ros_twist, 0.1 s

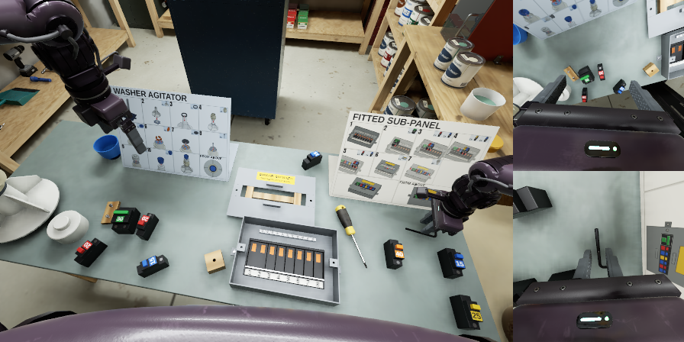R 441 -505 771, 0 0 -100, 96 -28 0, 24. L 502 338 1055, 0 0 -100, -50 -87 0, 110. Base. Camera 129 2 1464, 58 3 -81, 5 -100 0

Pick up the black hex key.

right_twist: {linear: {x: -0.002, y: 0.005, z: -0.015}, angular: {x: 0.00, y: 0.00, z: 0.00}}
right_gripper: {position: 0.024}
left_twist: {linear: {x: 0.000, y: 0.003, z: -0.001}, angular: {x: 0.00, y: 0.00, z: 0.00}}
left_gripper: {position: 0.110}
cmd_vel: {linear: {x: 0.000, y: 0.000}, angular: {z: 0.00}}
